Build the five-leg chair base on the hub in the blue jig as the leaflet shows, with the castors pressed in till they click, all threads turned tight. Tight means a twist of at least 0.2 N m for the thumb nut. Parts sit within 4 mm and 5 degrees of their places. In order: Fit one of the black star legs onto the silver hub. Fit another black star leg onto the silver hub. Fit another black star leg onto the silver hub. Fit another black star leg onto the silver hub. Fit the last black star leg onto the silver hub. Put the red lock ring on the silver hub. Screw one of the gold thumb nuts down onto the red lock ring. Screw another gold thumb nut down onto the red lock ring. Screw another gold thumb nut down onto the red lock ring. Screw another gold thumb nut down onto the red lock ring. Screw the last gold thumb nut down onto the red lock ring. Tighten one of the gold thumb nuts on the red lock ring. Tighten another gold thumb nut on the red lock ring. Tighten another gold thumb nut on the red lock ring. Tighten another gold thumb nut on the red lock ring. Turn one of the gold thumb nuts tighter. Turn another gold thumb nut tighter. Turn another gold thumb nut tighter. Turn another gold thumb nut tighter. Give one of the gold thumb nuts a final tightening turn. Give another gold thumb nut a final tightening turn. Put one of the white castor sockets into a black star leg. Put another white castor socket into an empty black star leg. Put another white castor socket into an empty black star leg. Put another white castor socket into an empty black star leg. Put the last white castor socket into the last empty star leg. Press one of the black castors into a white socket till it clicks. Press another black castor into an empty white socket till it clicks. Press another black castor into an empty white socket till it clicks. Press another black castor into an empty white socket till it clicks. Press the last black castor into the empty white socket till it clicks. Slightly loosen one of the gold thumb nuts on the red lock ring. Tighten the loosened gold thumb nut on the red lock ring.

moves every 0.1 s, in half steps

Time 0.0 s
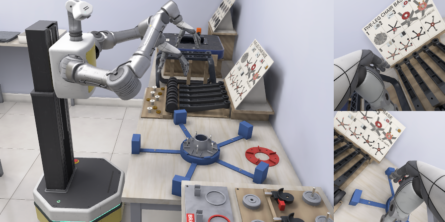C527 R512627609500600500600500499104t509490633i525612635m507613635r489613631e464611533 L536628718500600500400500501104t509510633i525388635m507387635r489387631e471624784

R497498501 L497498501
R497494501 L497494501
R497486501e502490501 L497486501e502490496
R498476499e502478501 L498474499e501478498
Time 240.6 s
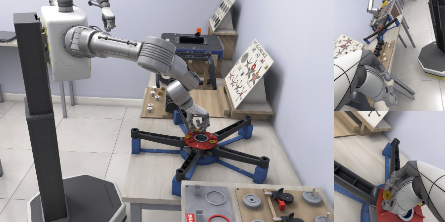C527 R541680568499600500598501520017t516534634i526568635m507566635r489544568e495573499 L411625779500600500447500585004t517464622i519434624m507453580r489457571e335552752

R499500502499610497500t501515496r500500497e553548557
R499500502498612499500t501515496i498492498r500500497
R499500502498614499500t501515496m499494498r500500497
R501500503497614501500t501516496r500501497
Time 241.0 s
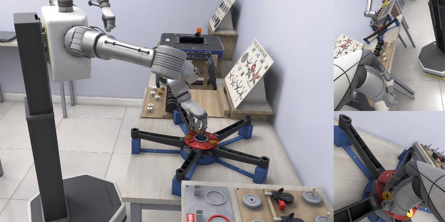C527 R541680568500600501575500434017t516533634i526567636m507565635r489544564e505583511 L411625779500600500447500585004t517464622i519434624m507453580r489457571e335552752

R502500501497614501500t502516495r500501497
R500502500497616501500t502516495e533546564
R503502499497614501500t502516495r500501498
R503500499499614502500t501516495e520530547
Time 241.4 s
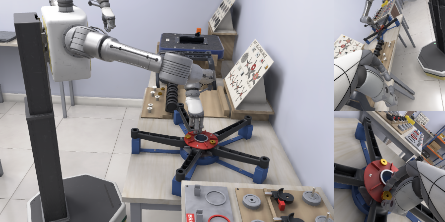C527 R541680568500600499500499400017t516533634i526567635m506565635r489545561e512593523 L411625779500600500447500585004t517464622i519434624m507453580r489457571e335552752

R502500496500614500500t501516495r499501499e515518538
R502500496500614500500t501516495e511508526
R503500495500614500500t501516495
R503500495500614500500t501516495
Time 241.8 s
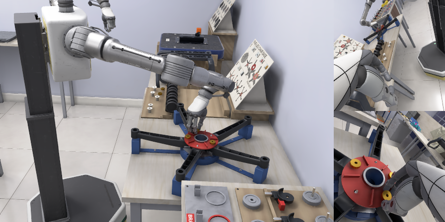C527 R541680569499600500426499433018t515532634i526567636m506564635r488546560e513596528 L411625779500600500447500585004t517464622i519434624m507453580r489457571e335552752

R504500493501614498500t502516496m500494497
R505502487499616497500t502517495
R505502482500618500500t501515496i499491497m500498499
R502502483500616500500t501516496
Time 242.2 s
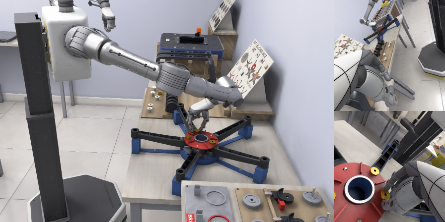C527 R542680570499600500401499511014t516534634i526568636m506560633r488546560e509602521 L411625779500600500447500585004t517464622i519434624m507453580r489457571e335552752

R500502484500616500500t501516496
R496502482500616500500t501515496
R494502483500614500500t501515495e438484413
R493504484502614501500t501515495
